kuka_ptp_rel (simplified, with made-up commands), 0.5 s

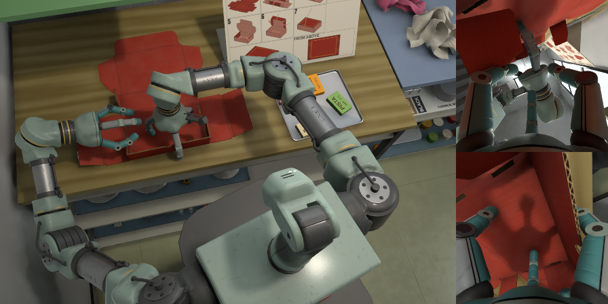R joints 81 8 -88 84 -131 108 111, 490 24 17, -3 2 -100, -35 94 3, 115, tips 0 -68 146, 59 34 146, -51 34 146. L joints 46 30 -26 73 -103 111 -11, 525 120 108, -15 -94 -30, 99 -12 -10, 58, tips 0 38 147, 30 -17 146, -33 -19 147. Torso joints 337. Base. Camera -37 176 1116, 34 -22 -91, -47 -88 4

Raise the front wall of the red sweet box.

R: PTP_REL {A1 0.00, A2 0.15, A3 0.05, A4 0.28, A5 -0.04, A6 0.02, A7 0.12}
R: GRIP(132.5)
R: SET_middle({middle_x -0.5, middle_y -2.5, middle_z 0.4})
L: PTP_REL {A1 -0.07, A2 -0.01, A3 0.07, A4 0.29, A5 -0.04, A6 -0.09, A7 0.25}
L: GRIP(71.4)
L: SET_index({index_x 2.9, index_y -2.8, index_z -0.3})
